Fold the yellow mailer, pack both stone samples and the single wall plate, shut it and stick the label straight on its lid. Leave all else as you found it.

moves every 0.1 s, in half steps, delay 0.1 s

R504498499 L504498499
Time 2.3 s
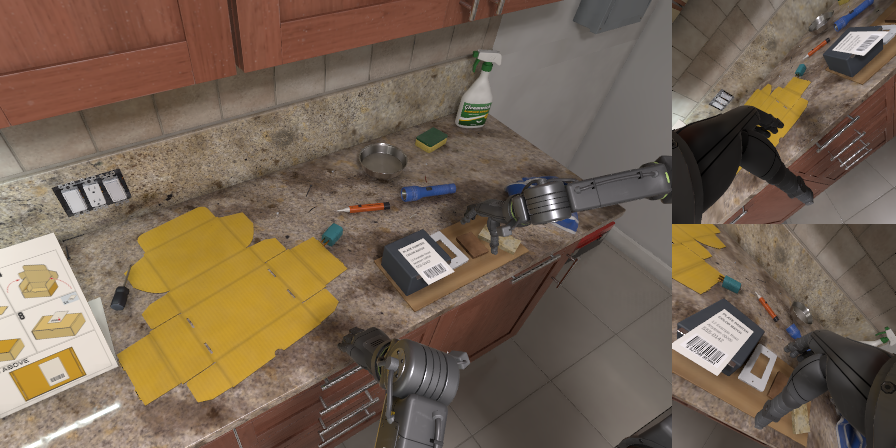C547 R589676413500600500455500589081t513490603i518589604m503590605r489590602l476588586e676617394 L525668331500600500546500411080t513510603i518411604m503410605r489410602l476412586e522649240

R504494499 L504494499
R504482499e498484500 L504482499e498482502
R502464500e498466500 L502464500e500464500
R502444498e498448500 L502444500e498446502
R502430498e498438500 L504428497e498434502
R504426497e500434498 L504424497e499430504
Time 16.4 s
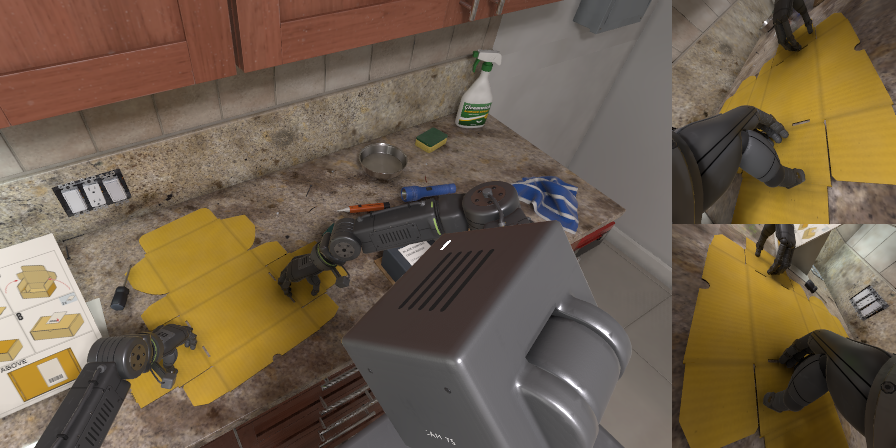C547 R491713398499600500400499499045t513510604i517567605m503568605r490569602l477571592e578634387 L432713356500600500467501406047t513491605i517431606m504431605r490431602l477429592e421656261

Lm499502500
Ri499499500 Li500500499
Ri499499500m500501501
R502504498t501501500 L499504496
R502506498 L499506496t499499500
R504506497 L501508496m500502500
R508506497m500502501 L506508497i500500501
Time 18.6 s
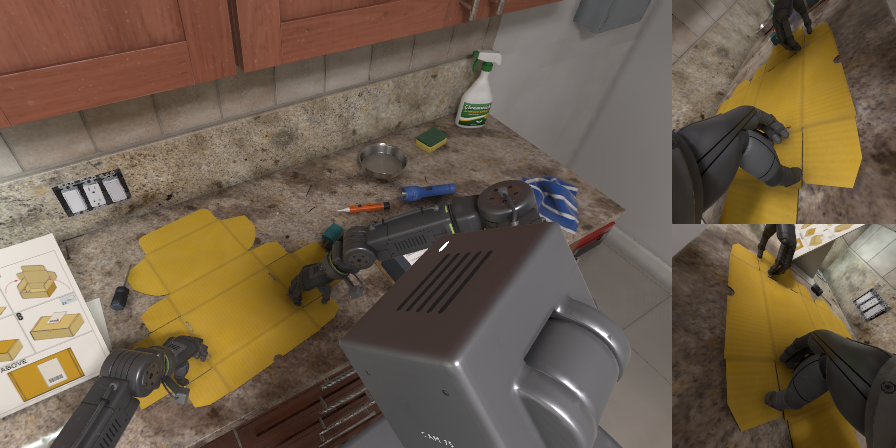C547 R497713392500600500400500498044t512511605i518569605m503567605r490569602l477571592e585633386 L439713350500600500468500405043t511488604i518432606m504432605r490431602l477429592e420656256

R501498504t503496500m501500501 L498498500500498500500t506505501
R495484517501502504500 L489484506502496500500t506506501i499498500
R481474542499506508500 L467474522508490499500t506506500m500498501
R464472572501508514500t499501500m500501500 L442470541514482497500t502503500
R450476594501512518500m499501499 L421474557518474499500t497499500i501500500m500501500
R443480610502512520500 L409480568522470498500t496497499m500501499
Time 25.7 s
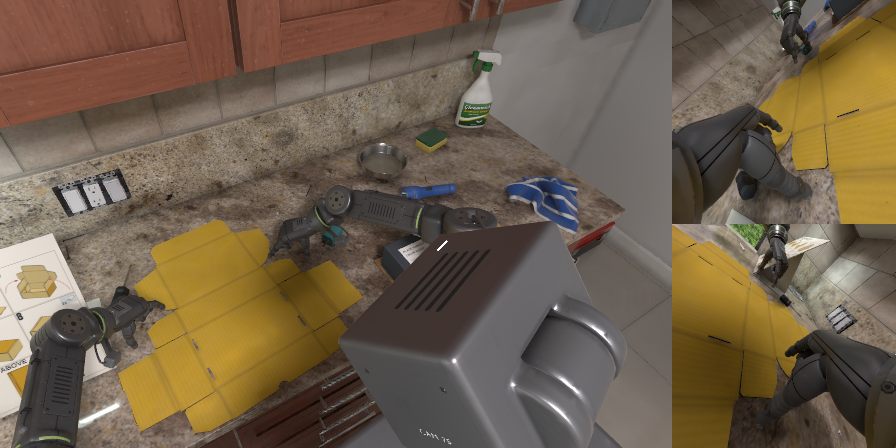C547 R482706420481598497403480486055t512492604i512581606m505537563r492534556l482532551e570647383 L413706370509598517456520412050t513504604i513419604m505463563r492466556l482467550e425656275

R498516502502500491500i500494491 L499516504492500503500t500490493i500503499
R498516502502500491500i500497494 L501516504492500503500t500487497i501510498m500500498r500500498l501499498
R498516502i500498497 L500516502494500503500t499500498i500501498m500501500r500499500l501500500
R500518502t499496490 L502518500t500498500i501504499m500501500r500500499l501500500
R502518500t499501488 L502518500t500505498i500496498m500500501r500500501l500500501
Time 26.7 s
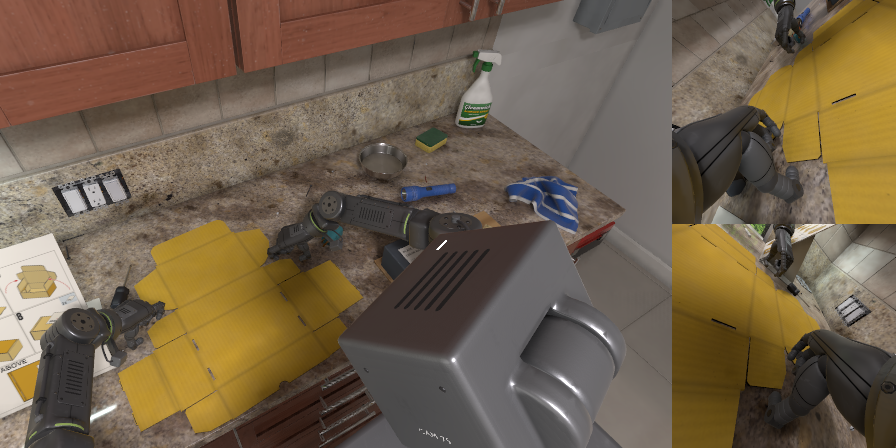C547 R482713421487599498402487486031t513509592i513568591m505537563r492534556l482532550e564649382 L412713371506599512456513411030t513490591i513432591m505463563r492466556l482467550e427657280

Rt500501497i499503500r500500501
Rm500500501r500500501l500500501
Ri500501500
hold
R503500495
R503504495 L504502499
R503510495498502500500 L506508501
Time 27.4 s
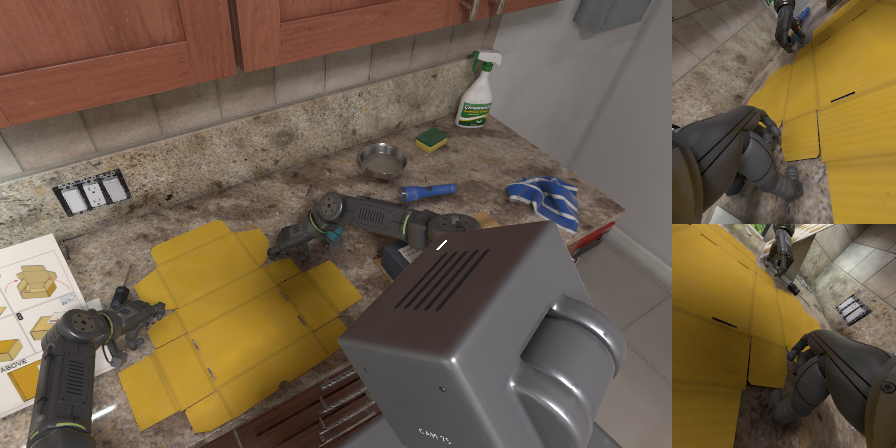C547 R482713421487599498402487486029t513510591i513568592m505537563r492534555l482533550e563649382 L412713371506599512456513411029t513490591i513432591m505463563r492466556l482467550e428657280

R501512494 L508514501
R499514494 L508514501
R499510494 L506512499500498500500
R499508496 L504508499
L504506497
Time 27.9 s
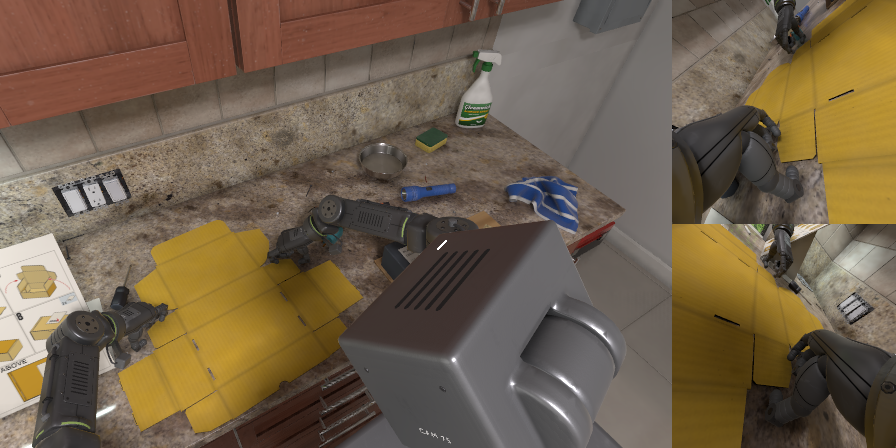C547 R481716421487599498402486487029t513510591i513568592m505537563r492534555l482533550e563651381 L413716371506599512456513411029t513490591i513432591m505463563r492466556l482467550e429658281

R501502496
R499502494 L506504499t499500500
R497502492t500499500 L509504502
R495500493 L511502504t500501500
R492500491 L511502506
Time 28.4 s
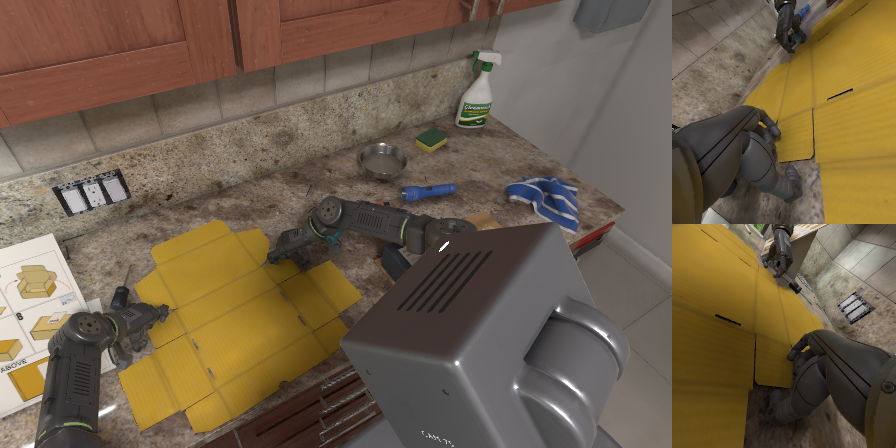C547 R481716420487599498402486487029t512510591i513568592m505537563r492534555l482533550e562651381 L413716371506599512457513411029t511490591i513432591m505463563r492466556l482467550e429659282

R490500492t502499501 L511502506
R490502492t502499500 L511502506t502500500
hold
Lt503500500
R499502494
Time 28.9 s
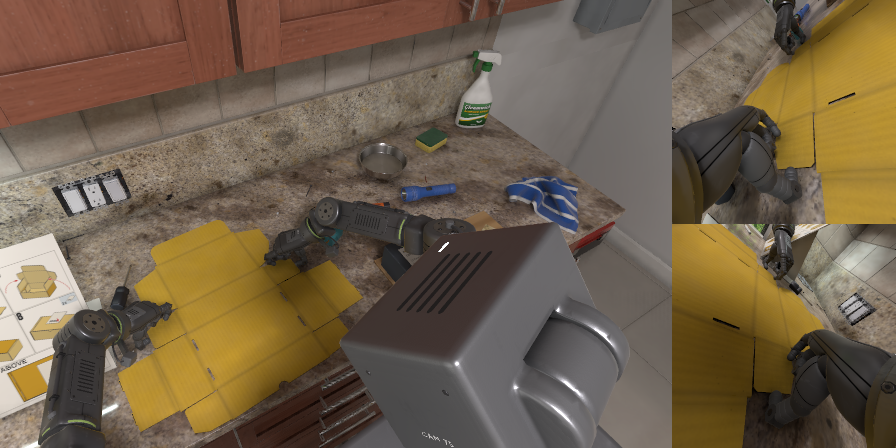C547 R480716419487599498402487487031t512509591i513568592m505537563r492534555l482533550e561651381 L415716373505599512456513411030t511490591i513432591m505463563r492466556l482467550e429659282

Rt502500500
Rt502501500
L506502499t503500500
hold
Lt504500500
R499502494500500502500t502501500 L504500499
R499498494500498502500 L504496499502500498500
R497492494 L504490499
R497486494t502502500 L504482501504500497500t504499499
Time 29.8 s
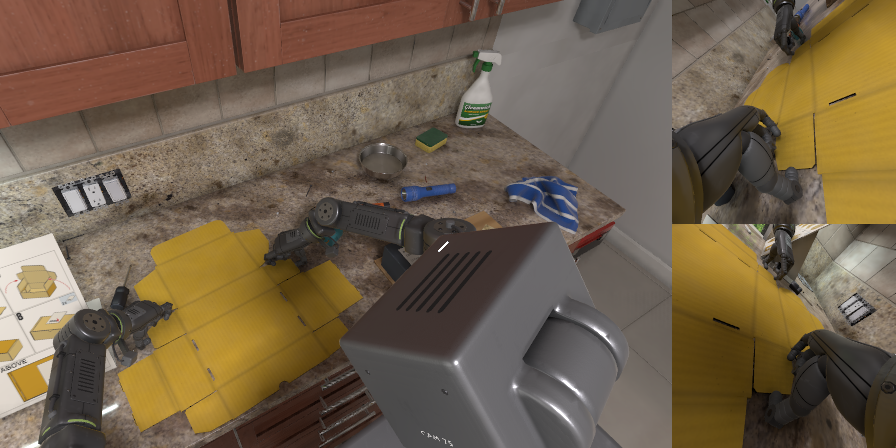C547 R480716419487599498402486487031t512509591i513568592m505537563r492534555l482533550e562651381 L415716373506599512456513411031t513491591i513432591m505463563r492466556l482467550e429659282

R495476493t502502499 L506474501
R494466491499500504500 L509466502
R492460489 L513460504502500498500t502498499
R489456486496500509500 L518456507505500493500t502497499
R485452484492500512500t503503498 L520454511508500488500
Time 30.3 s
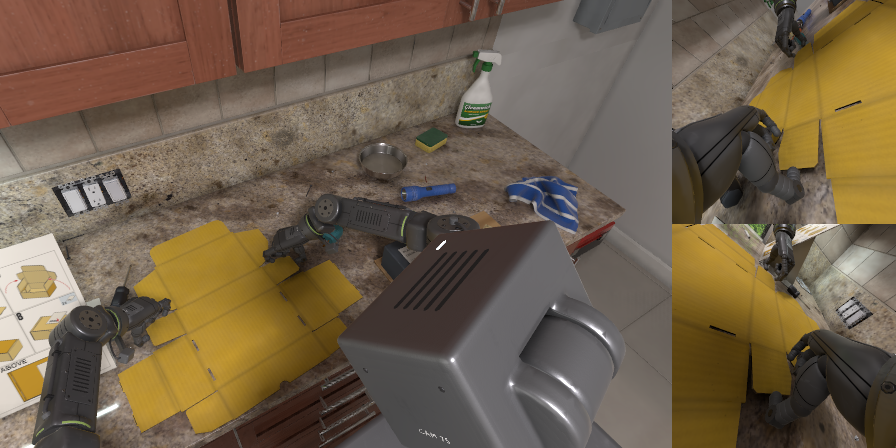C547 R479712419485599498402485486031t512509591i513568592m505537563r492534555l482533550e563649382 L415712373507599513456515411031t514491591i513432591m505463563r492466556l482467550e428658281

R478452480489500516500 L525452514511500484500
R473452476487500519500 L530452519513500481500
R466458472485500519500 L535458522514500479500t502497499
R464466470485500519500t503502499 L539464525514498479500
R459472467488504514500t503501499 L542472529511496484500
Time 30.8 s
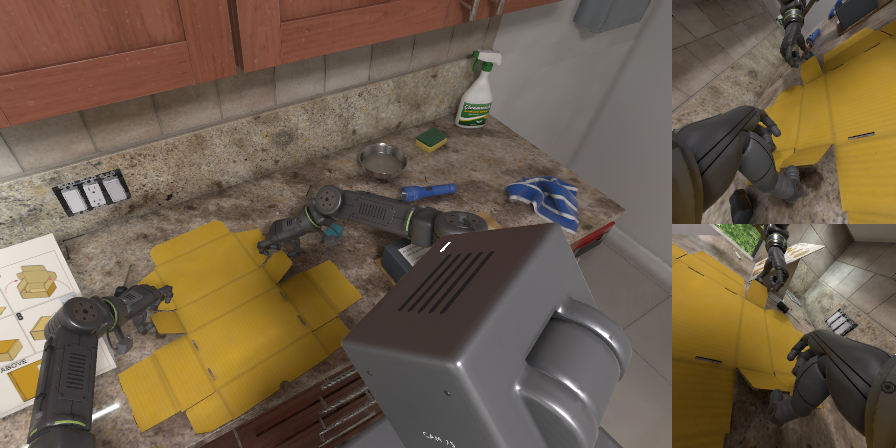C547 R475702416476597491404475488028t513512590i513568592m505537563r492534555l482533550e565648382 L420702376517597520458525413029t514489590i513432591m505463563r492466556l482467550e428657280

R457480465492508510500e492496499 L544478531506492491500
R455488466496514503500t502498500 L547486532501486496500t500501500
R453494466498520498500 L547494534498480498500
R451502466497526496500t501496501 L547502536496474499500t499502500
R451510466497530496500t501495501 L545510536495470497500t499503500e504498513
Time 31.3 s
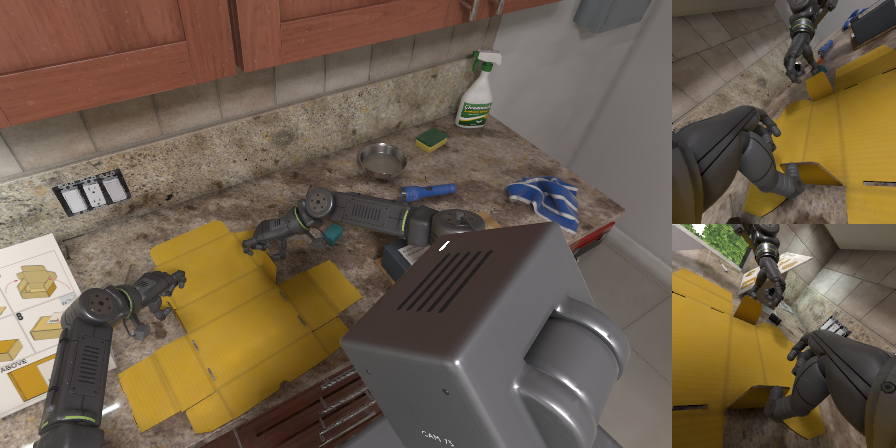C547 R467698411471595488405470494026t514514590i513568592m505537563r492534555l482533550e564647383 L427698382520595523465530411027t515487590i513432591m505463563r492466556l482467550e428658281

R451520468495534497500 L543518537495466497500
R454522472495536497500t500497500 L541522533495464495500
R461530475492538499500t499499500 L536528530499462492500t499502500
R468534479490538502500 L531534525500462490500
R477540484487536506500t498500500e457476496 L524540518502464487500
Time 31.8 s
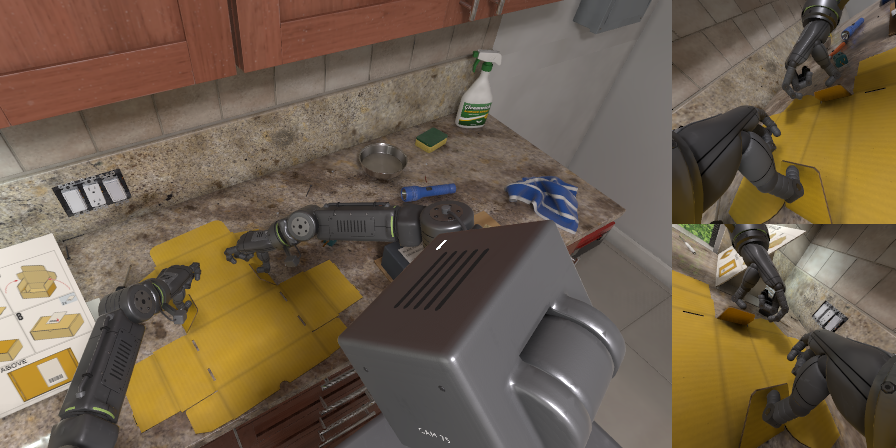C547 R458702406472596492405474516031t515508591i513568592m505537563r492534555l482533550e559642383 L434702389518596524485526405030t513490591i513432591m505463563r492466556l482467550e429658283

R482542489487534506500t499500499e450468493 L517542513502466487500
R488542492489530506500t499501499e442460492 L512544510502470487500
R491540494491524504500e434460486 L509542506502476489500t500500499
R497528494494516503500e447470487 L505532503501484494500
R499518496e468486490 L504522501
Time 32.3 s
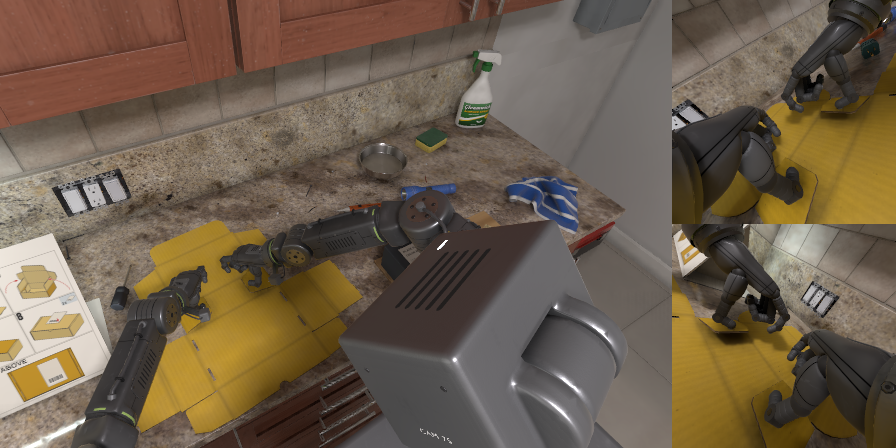C547 R454710404467594491412473538030t513510591i513568592m505537563r492534555l482533550e550636382 L437710392520594528509527404031t513491591i513432591m505463563r492466556l482467550e433662284

Re485498495
R503500495500500500500 L504500497500500500500
R505482495504490497500e540536507 L499478494499508504500
R513458502508482497500t499499500e567550512 L494454489499518508500t501500500
R526438509513472496500 L484436481500530512500
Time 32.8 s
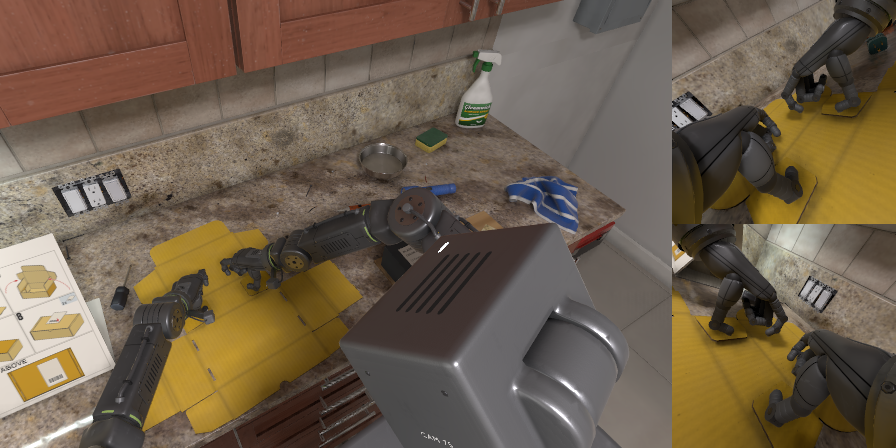C547 R453712403466594490413473541029t513510591i513568592m505537563r492534555l482533550e547634381 L438712392520594529511527404030t512490591i513432591m505463563r492466556l482467550e434664284

R540428517516464497500 L479432471501538516500
R553434521516458497500 L467438463503542514500
R557446524512454500500t501500500 L460448457502544512500
R560462530509456502500 L453464456504542509500
R565474531507460503500 L450474450503538508500
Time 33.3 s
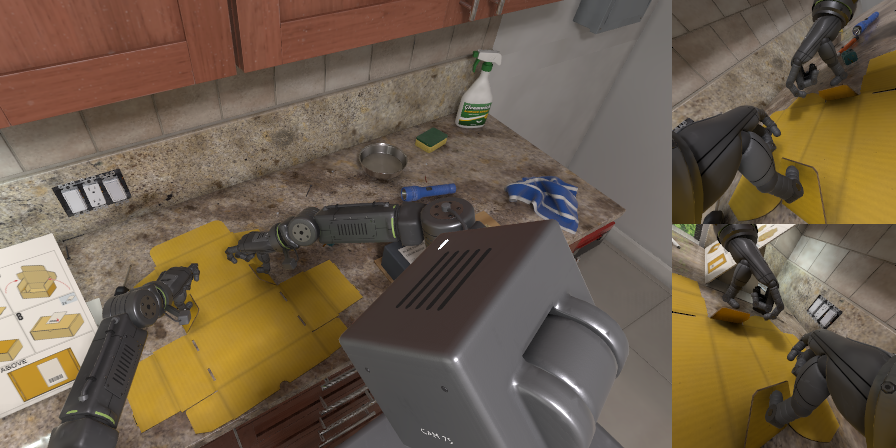C547 R460701407472596492405473518030t512510591i513568592m505537563r492534555l482533550e561642384 L433701387518595525487527405030t513490591i513432591m505463563r492466556l482467550e428657281

R582468526510464498500 L449470432500536510500
R603462518515468491500 L451460407495532515500
R625470495514476487500e602468514 L464468381493524516500
R635488469510484488500e621468506 L485488360492516514500e458480382
R631514435508492490500e628474497 L520514354494508511500
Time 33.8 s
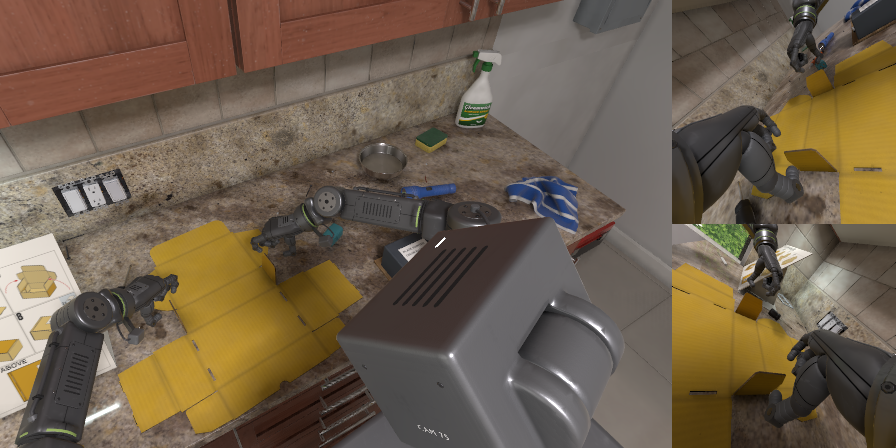C547 R476695412476597492403475494030t513510591i513568592m505537563r492534555l482533550e574643385 L423695374515597520464525410030t513490591i513432591m505463563r492466556l482467550e423654272

R620532409506494491500e618480489 L549532357494506509500
R608542389506496491500 L573542363492506510500
R600548380504494489500 L582548369491506508500
R594560381502496491500 L585560375493504505500
R585570387503496493500 L580572384495504505500
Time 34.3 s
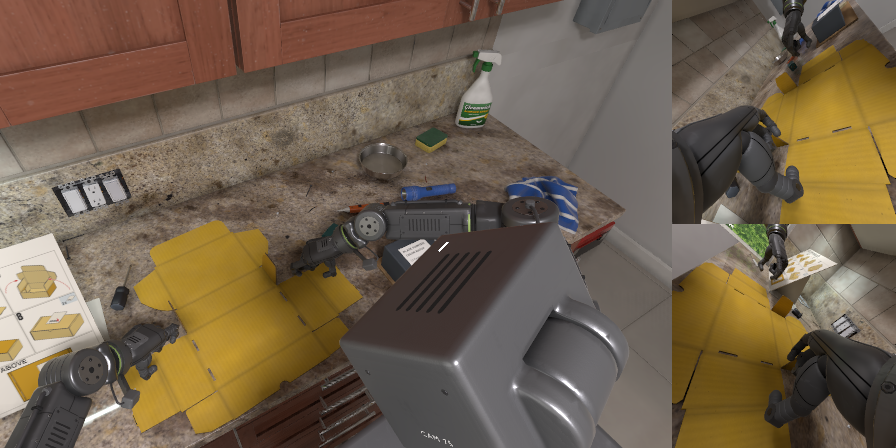C547 R499700397482598497402482488030t513510591i513568592m505537563r492534555l482533550e597638383 L430700347509598516458518411030t513490591i513432591m505463563r492466556l482467550e418651247

R566570407 L566570407
R546560431 L551560432
R527540458 L530540462
L515522481
hold
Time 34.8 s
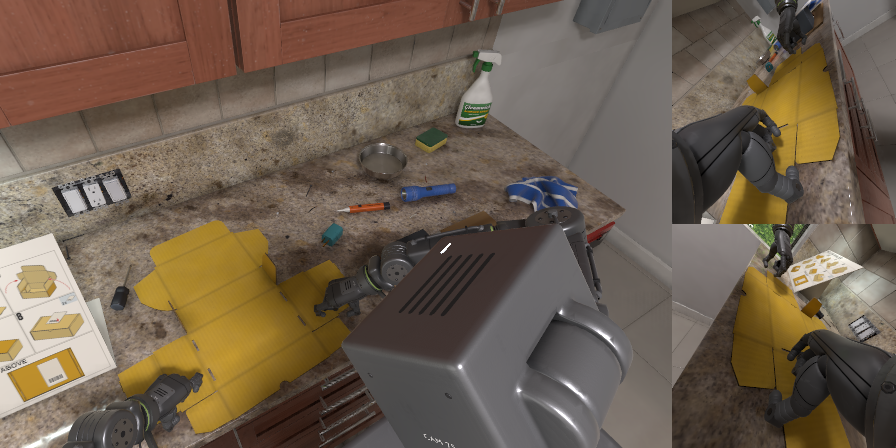C547 R511712380485599499402485486030t513510591i513568592m505537563r492534555l482533550e607640379 L442712330507599514456515411030t513490591i513432591m505463563r492466556l482467550e420651234

hold
hold
hold
R500504498 L506506499498498500500
R496510499500500498500 L508514501
R495516497e483502507 L510518500
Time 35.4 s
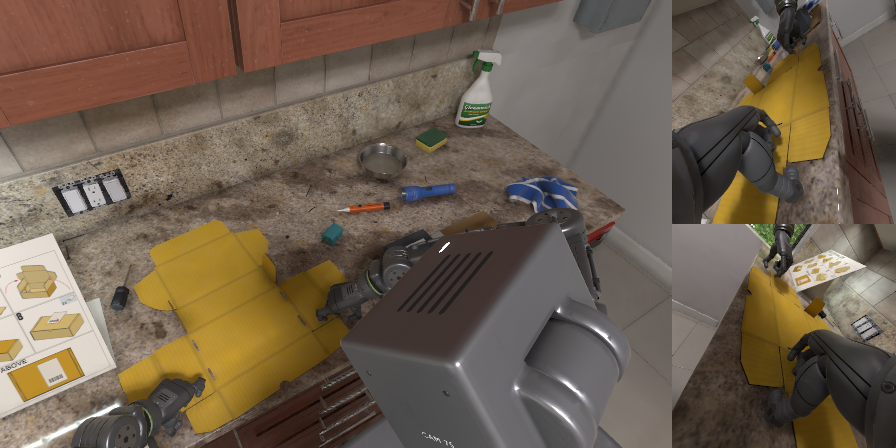C547 R512713380485599498402485486030t513510591i513568592m505537563r492534555l482533550e606641379 L442713330507599513456515411030t513490591i513432591m505463563r492466556l482467550e420651234

R495516495 L508518501498498500500
R495512495 L509512502
R495506493 L509508502
R493502493 L511502504
R492502491 L511500504
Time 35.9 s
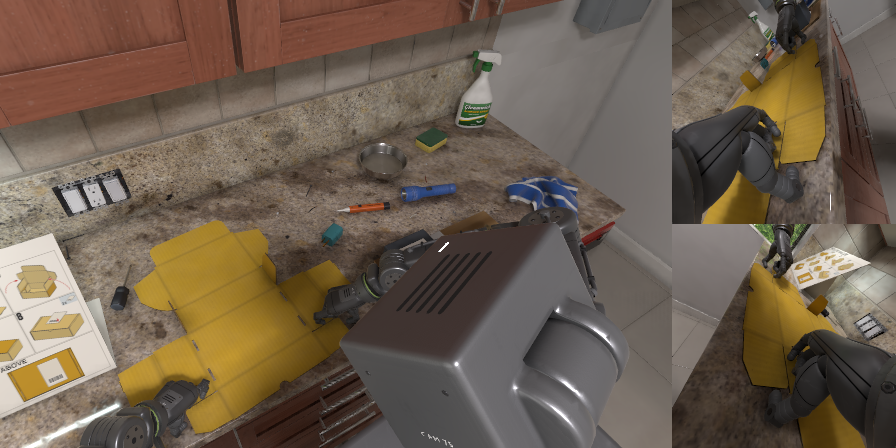C547 R511716379486599498402486486030t513510591i513568592m505537563r492534555l482533550e604641379 L444716330506599512457514411030t513490591i513432591m505463563r492466556l482467550e421653235

R492502491 L511500506
R492502491
L505500503
R497500494t500501500 L504500501
R497498496 L504496501
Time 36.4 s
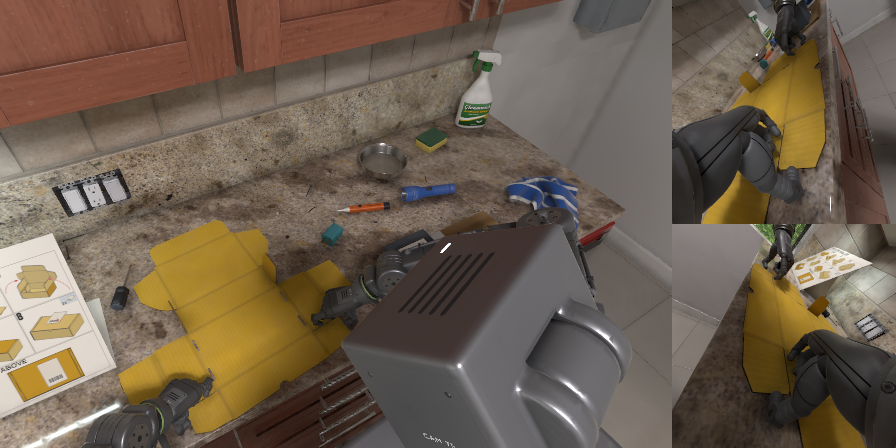C547 R509716378487599498402486486031t512509591i513568592m505537563r492534555l482533550e603642380 L445716331506599512457513411030t513491591i513432591m505463563r492466556l482467550e421654236

R497492496t501502500 L504492501
R497484496t502502500 L504484501
R497476494t502502499 L504476501
R495468493 L507466503502500500500
R492462491498500502500t503503499 L509460504504500497500t502497499
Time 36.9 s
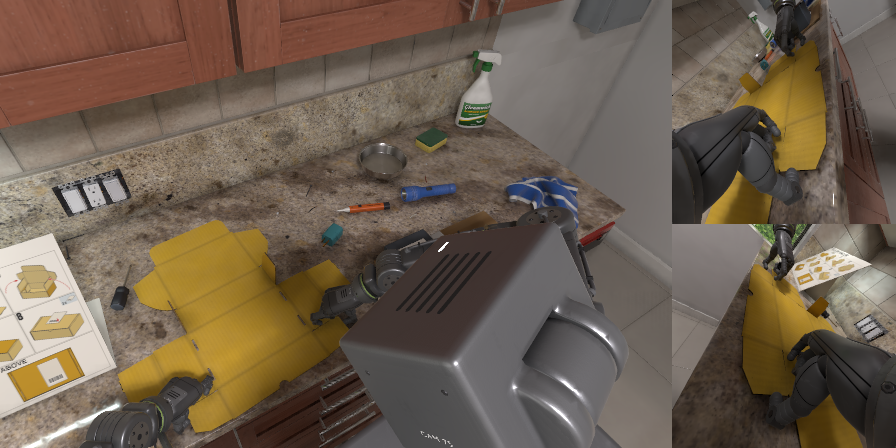C547 R509714378487599498402486486031t511509592i513568592m505537563r492534555l482533550e604641380 L445715331506599512457513411031t512491591i513432591m505463563r492466556l482467550e421653236

R488456490495500507500t503503499 L514456508505500493500
R483452487492500512500 L518454511508500488500
R479452484489500516500t503503498 L523454514511500484500
R474454478485500519500t504504498 L528454519513500481500t503496499
R469458475485500519500 L533458523515498481500
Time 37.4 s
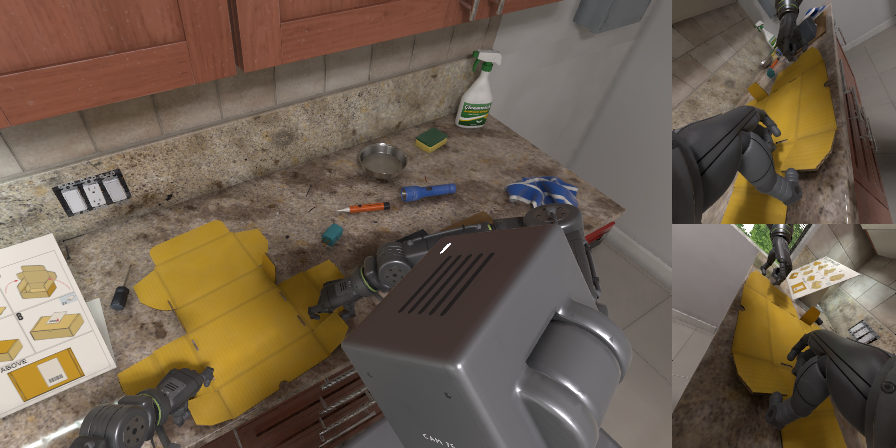C547 R507705376481598494403481486030t512510591i513568592m505537563r492534555l482533550e606638380 L448705333512598516458519412031t511491591i513432591m505463563r492466556l482467550e420651235

R464464472485502519500 L537464526515498481500t504497499
R460472469488504514500 L540472529511496484500e501508516
R457480467492508510500t502499500 L544480531506492489500
R455488466496514503500 L547488534501486496500
R453496466498520498500t501497500 L547496534498480498500t501502500
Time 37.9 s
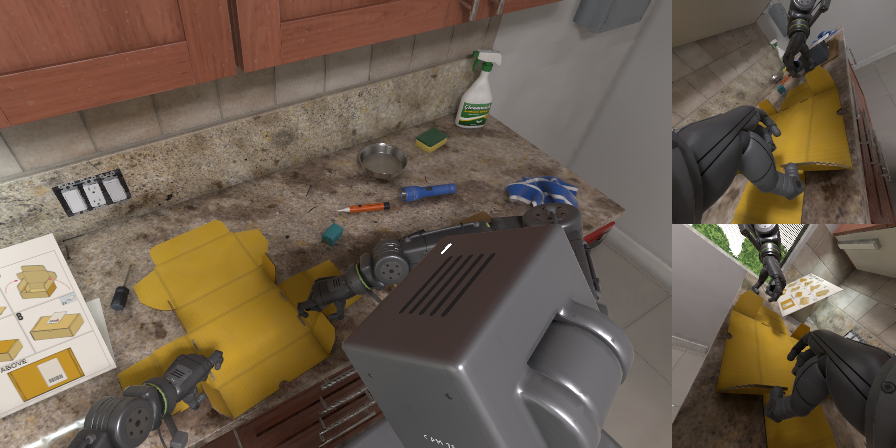C547 R500699372473595488405471490026t514514590i513568592m505537563r492534555l482533550e604639380 L454699338520595522461529412027t514487590i513432591m505463563r492466556l482467550e420652237

R451504466497526496500 L547502536496474499500t500503500
R450510469497530496500t500496501 L545510536496470499500t500503501
R452514470498534498500t500497500 L543516537496466499500t499503501
R455520474496538499500t499497500 L539522536497462496500t499502500
R462528479492540501500 L532530531499460492500t499502500
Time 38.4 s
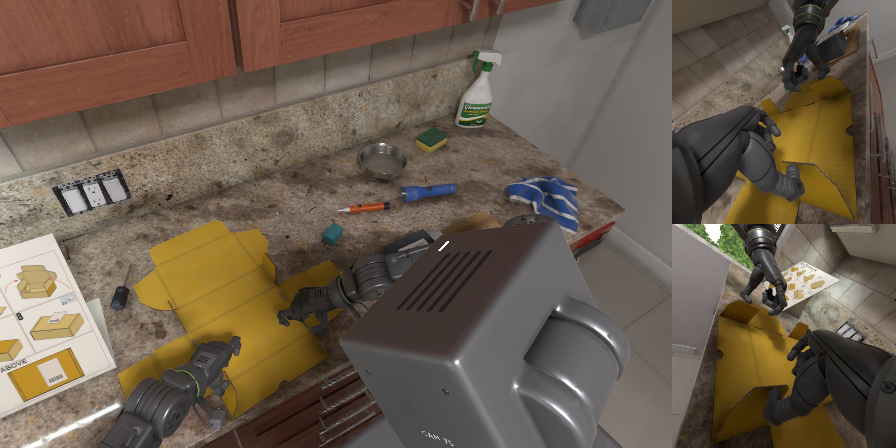C547 R491700366474596490404474505030t515510591i513568592m505537563r492534555l482533550e597648380 L462700345518596522476526407029t514489591i513432591m505463563r492466556l482467550e423660243

R467534484491540504500t499499500e474576468 L527536526500460490500
R475540488489538506500e481570465 L520542519502462487500
R482544491489536506500e487564464 L515544514502464487500
R489546494489532506500t499500499 L510544510502470487500
R491544496491526504500t499501499 L507542507500476490500t499500500
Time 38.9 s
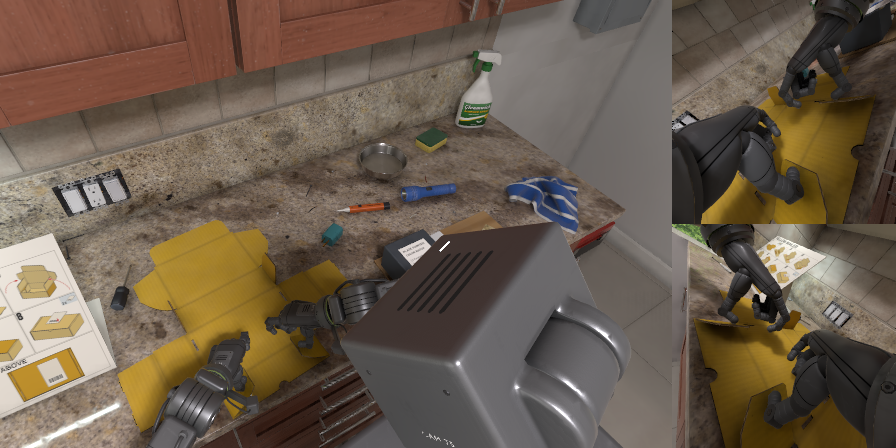C547 R484707363469595491409474533031t513509591i513568592m505537563r492534555l482533550e593664372 L467707350518595527504526404031t513491591i513432591m505463563r492466556l482467550e434675245

R495534495 L505532505501484494500t499499500
R497522496 L504522501
hold
R500500498 L502500498500500502500
R504480501504492499500 L497480494501508504500t501500499
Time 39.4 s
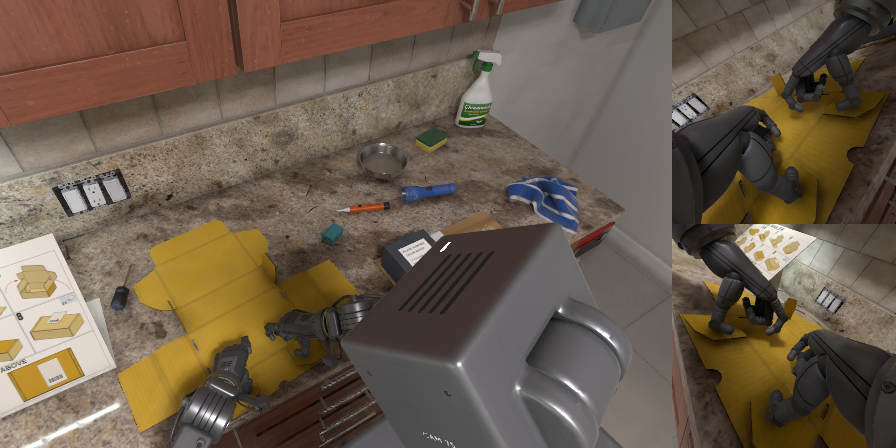C547 R483712362467594490413474542029t512511590i513568592m505537563r492534555l482533550e592668369 L468712351519594528514526404030t512490591i513432591m505463563r492466556l482467550e438678245

R511456504508480499500 L492456491499520508500
R522438510512470498500 L483438483500530512500
R533432514513462496500 L477434474501538514500
R545440522513456496500t500499500 L467440463501542514500
R554450527512454498500 L458450457502544512500t500501500
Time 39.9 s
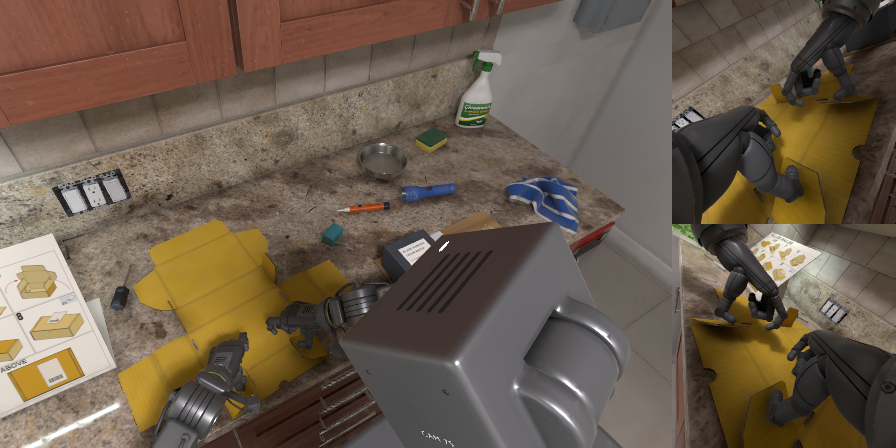C547 R486705364470595491408473529029t512510591i513568592m505537563r492534555l482533550e594660374 L466705349518595526500526404029t513490591i513432591m505463563r492466556l482467550e431671245

R558464530510458500500 L453464454502542510500
R562472538508462501500 L447474453503538508500
R569468556509466496500 L426468451500534510500
R578462581512470490500 L402462451495532515500
R579470608512478490500 L374470456493524516500
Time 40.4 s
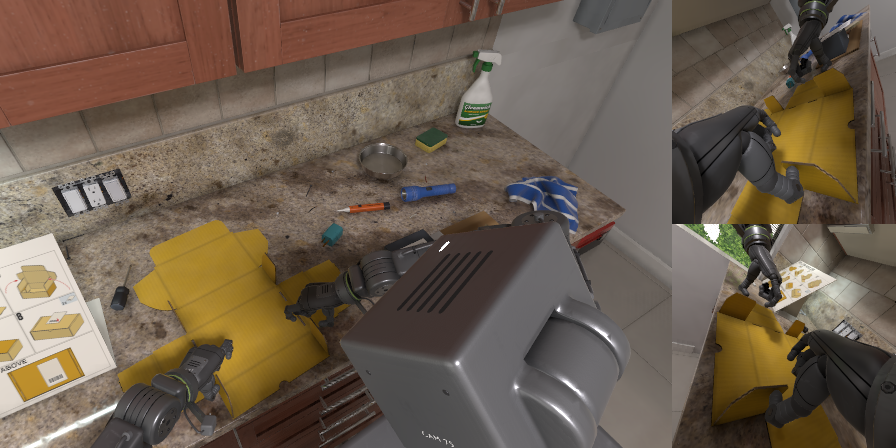C547 R497698370474596490403474501030t512510591i513568592m505537563r492534555l482533550e602642380 L457698341517596522472526408030t513490591i513432591m505463563r492466556l482467550e420654239

R574490629508486490500 L358492467492514512500
R562518639506492491500 L348518483494508509500
R547542644506494491500 L349542499494506509500
R534564642508494490500 L354564510492506512500
R524576632508494490500 L367578516492506512500
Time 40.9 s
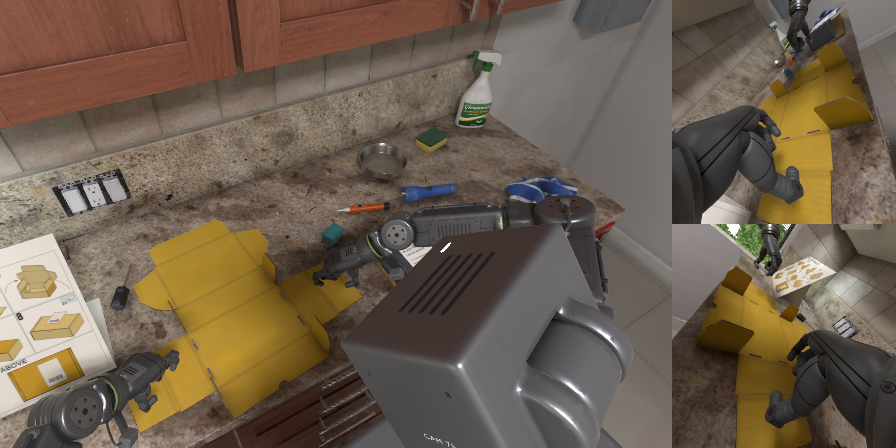C547 R510698394482598494402481490030t512510591i513568592m505537563r492534555l482533550e607634380 L430698335511598516461519410030t513490591i513432591m505463563r492466556l482467550e418646235

R516578597e445544510 L403580516
R506572558505498495500e452536507 L443572510
R503550526 L476552504
R501528508
hold
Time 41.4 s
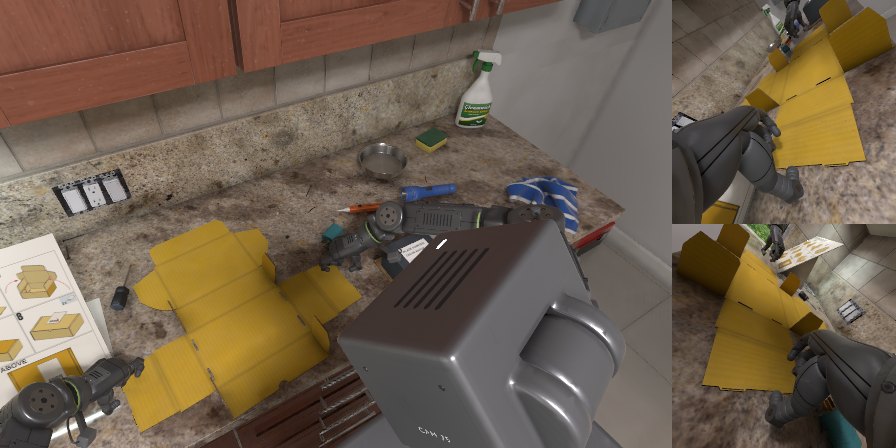C547 R513711412486599497402486486030t512510591i513568592m505537563r492534555l482533550e598642381 L411711338507599512457514411030t513490591i513432591m505463563r492466556l482467550e419653244

hold
hold
hold
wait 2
R499506496500498502500 L502504502500500502500
R495512497502498502500 L503512504
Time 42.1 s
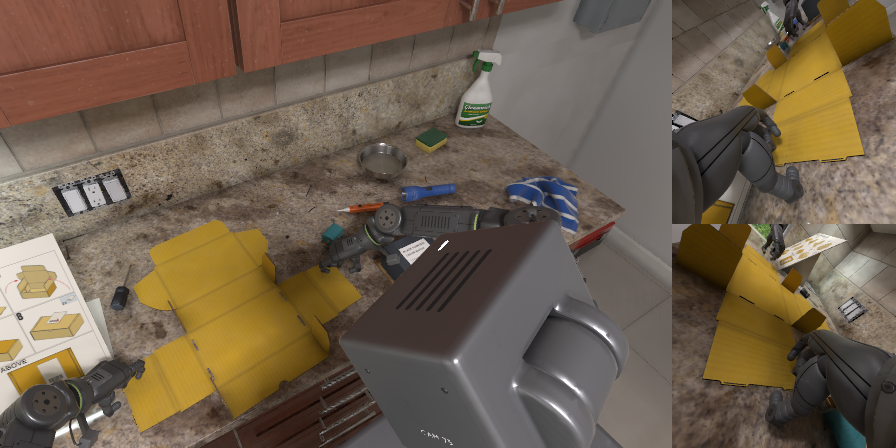C547 R513713412487599498402486486030t512510591i513568592m505537563r492534555l482533550e598643381 L411713338507599512457514411030t513490591i513432591m505463563r492466556l482467550e419653245

R493518495 L505516505
R493518495 L507516505
R495514495 L507512505
R495506493 L509508502
R495502493 L509504504
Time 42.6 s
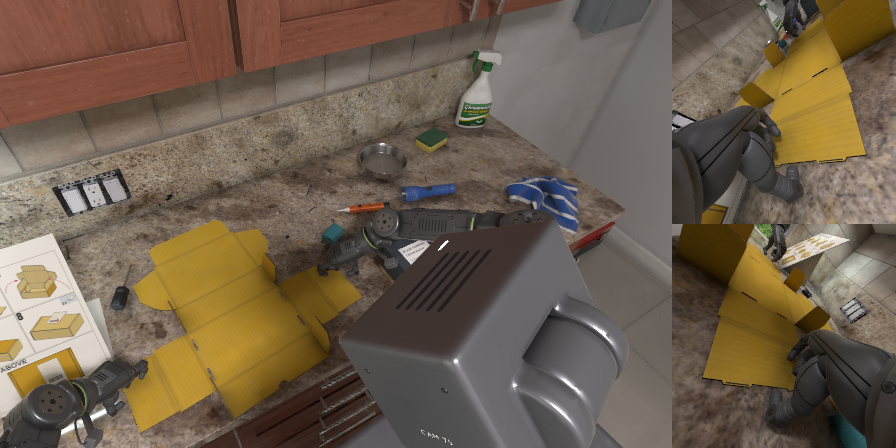C547 R512716412486599498402486485030t512510591i513568592m505537563r492534555l482533550e596645381 L412716339506599512457514411030t513490591i513432591m505463563r492466556l482467550e420655246

R492502491t501500500 L509500504
R492502491 L509500504
R493502493 L509500504
hold
R497500496t501501500 Lt500499500
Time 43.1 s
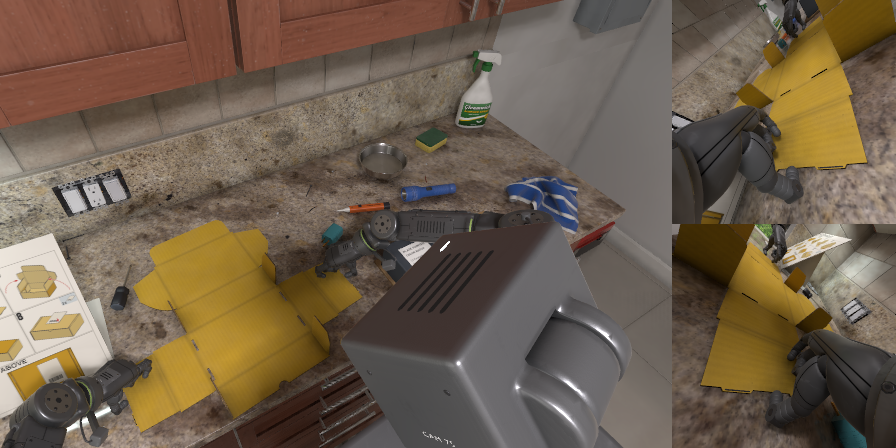C547 R510716411486599499402486485030t512510591i513568592m505537563r492534555l482533550e595645381 L413716340506599512457513411030t513490591i513432591m505463563r492466556l482467550e420655247

R497496496t502501500 L504496501
R497492496 L502490502
R497484494 L504482501e494488501
R497476494 L504474501
R497468492498500502500t502502499 L509466502502500500500t502498499
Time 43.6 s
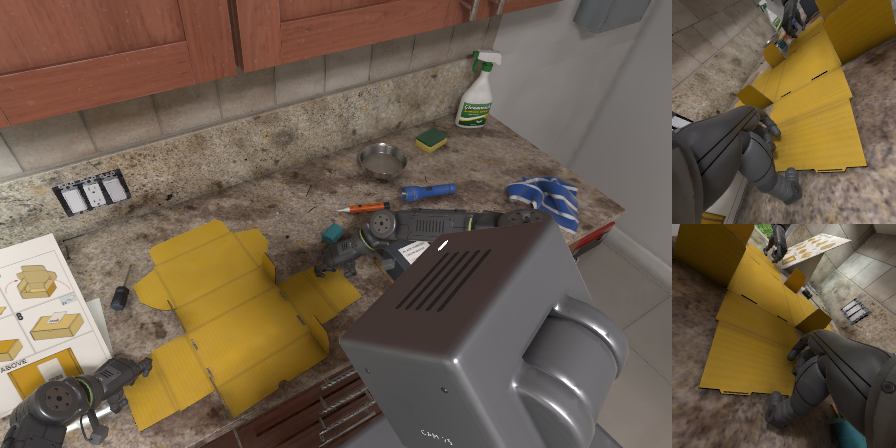C547 R510714411486599499402486485031t512509591i513568592m505537563r492534555l482533550e596644381 L413714340506599512457513411031t511491591i513432591m505463563r492466556l482467550e420654247

R494462489 L511462504504500497500
R490456488495500507500t502503499 L516458507505500493500t503498499
R483452485492500512500 L518454511508500488500
R478452482489500516500 L525452516511500484500t504497498
R474454478485500519500t504503498 L530454519513500481500
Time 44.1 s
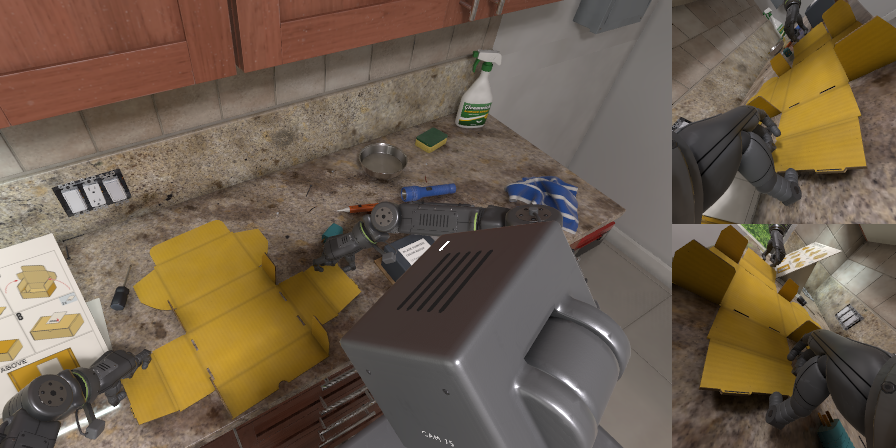C547 R508706409482598496403481486031t512509591i513568592m505537563r492534555l482533550e598642382 L415707341510598515458518411031t511491591i513432591m505463563r492466556l482467550e419652246

R467458474485500519500t504504498 L535458522515500481500t505497498
R462464470485500519500e494504501 L539464525515500481500t505497499
R459472467488500514500 L544472529512500486500t505498499
R457480465 L546480530
R457488463495500507500t502499500 L546488530505500493500t504501500
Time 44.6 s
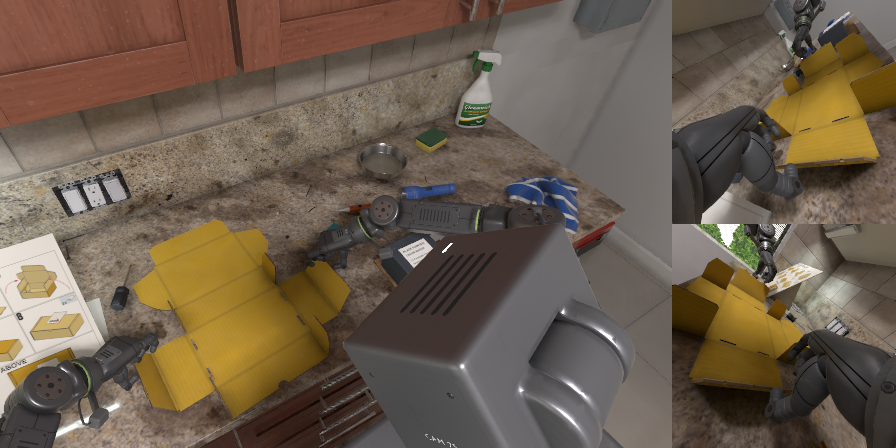C547 R502699405472595488405471487027t514513590i513568592m505537563r492534555l482533550e598642382 L421699346519596522460529413027t513487590i513432591m505463563r492466556l482467550e419652246

R459494465495500505500 L544494529t503502500
R466500468497502505500t501497500 L541500523503500495500t502503500
R475504476 L530504517t501504500e501502514
R499508494502500498500t501496501 L506506499498500502500e499496504
R525510514507500493500t500496501 L480508481496500509500t500504500e495488495
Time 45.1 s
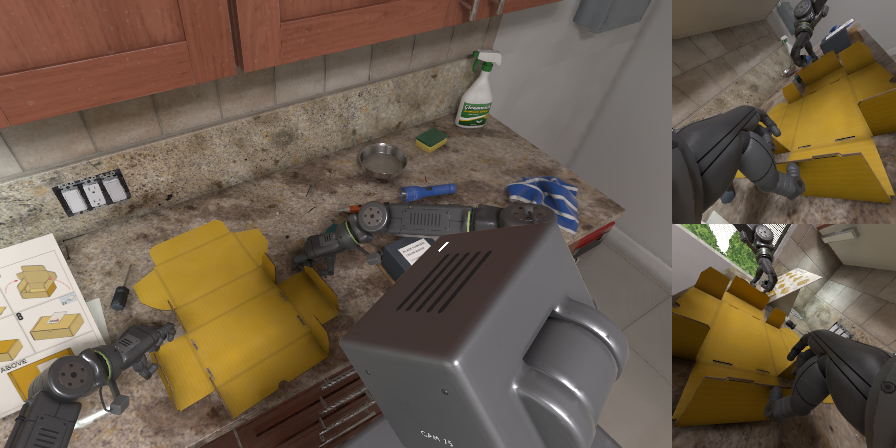C547 R496698400470595486406469488028t515511590i513568592m505537563r492534555l482533550e595642382 L428699351522595524460531414029t515489591i513432591m505463563r492466556l482467550e419653249

R546516530512500486500t500497500 L459514467490500514500t499503500
R555524537513500483500t499498500 L448524459487500519500
R556532539513500481500 L445532457487500519500t499501500
R553530535513500483500 L448532459487500519500t499500499
R549490532512496486500t499501500e514474501 L455504464489502516500t499499499
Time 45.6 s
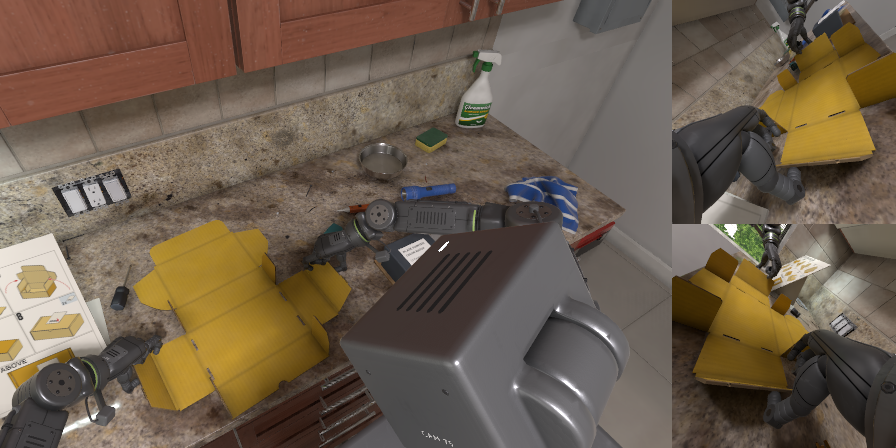C547 R504702406479597493403478486032t514508591i513568592m505537563r492534555l482533550e597641382 L420703345513598518458521412032t514492591i513432591m505463563r492466556l482467550e418651247

R540444521514490487500e519454505 L462466468490506514500t499499500
R530414484524484496500t499502500 L481428483494510509500t499499500
R520412443539478503500 L497408505495516505500
R517438403555474510500 L513414538495526505500
R517468381566472516500 L520428567493534507500
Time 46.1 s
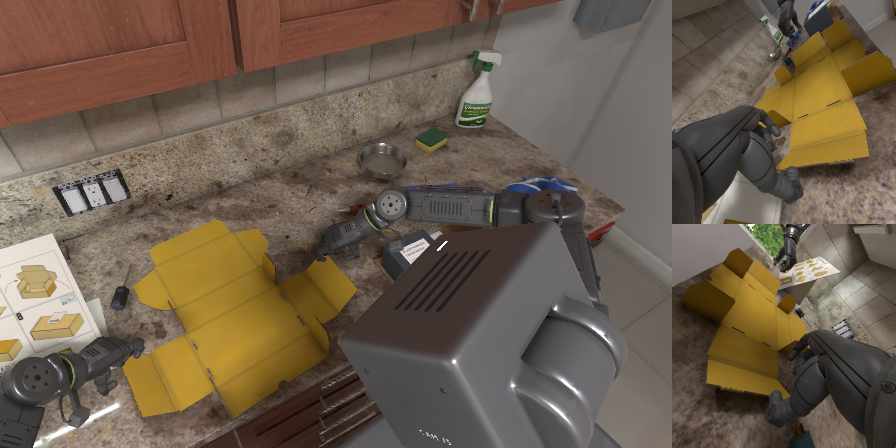C547 R510693405484598507404486476030t512510591i513568592m505537563r492534555l482533550e603633382 L414694341506599512451513414030t513490591i513432591m505463563r492466556l482467550e417647245

R518490367573470521500 L523448591491540508500
R517500361576468525500 L523460606490544510500
R518502356576468525500 L524468611488544510500e527472668
R514502355576468525500 L530474610488544510500e537454668
R502510357572470526500 L541486602492536510500e542450653
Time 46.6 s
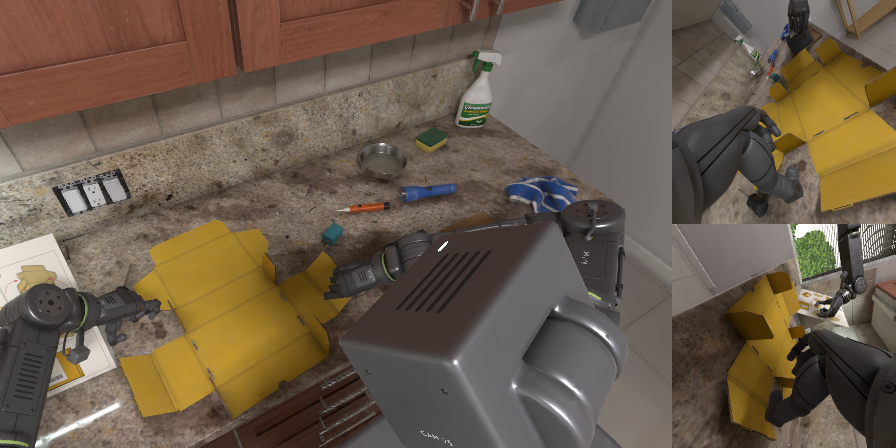C547 R514691382467582547412493452030t512510591i513568592m505537563r492534555l482533550e617632375 L418686359504600504430505429030t513490591i513432591m505463563r492466556l482467550e418645268

R486516366565474523500e501592471 L549502593494528509500e548454629
R470522394546484518500e477594484 L549514570497518507500e542468594
R462522426526492511500 L541518547e531482559
R470516457 L527514526
R482510477505498503500
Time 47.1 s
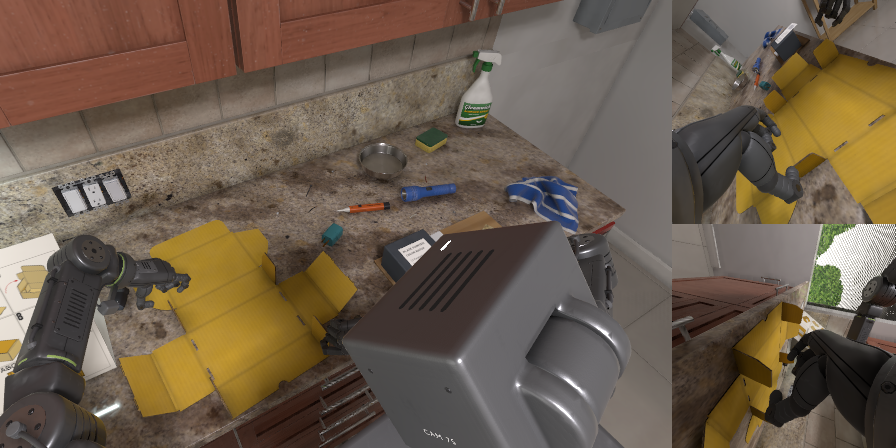C547 R509695361452558566420501440030t512510591i513568592m505537563r492534555l482533550e616649370 L427687375500600500419500441030t513490591i513432591m505463563r492466556l482467550e426637292

R492504489
hold
hold
hold
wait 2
L499500496
